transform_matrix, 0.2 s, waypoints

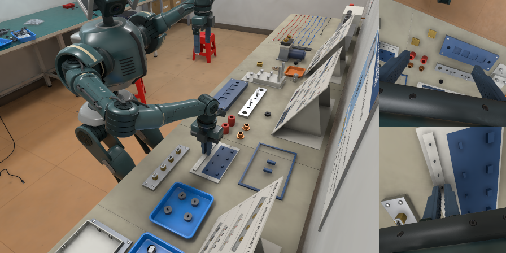R 474 -126 28, 0 0 -100, 99 -13 0, 8. L 344 172 322, 0 0 -100, 0 100 0, 110. Base. Camera 740 -846 725, -33 73 -60, 92 40 -3
right matrix: 0.134 0.991 -0.002 0.474 0.991 -0.134 0.000 -0.126 0.000 -0.003 -1.000 0.028; gripper: 0.008
left matrix: -1.000 -0.002 0.000 0.344 -0.002 1.000 -0.001 0.172 0.000 -0.001 -1.000 0.322; gripper: 0.110
base: 0.000 0.000 0.000

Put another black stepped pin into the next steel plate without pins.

right matrix: 0.125 0.992 -0.010 0.474 0.992 -0.125 0.004 -0.126 0.003 -0.011 -1.000 0.028; gripper: 0.005
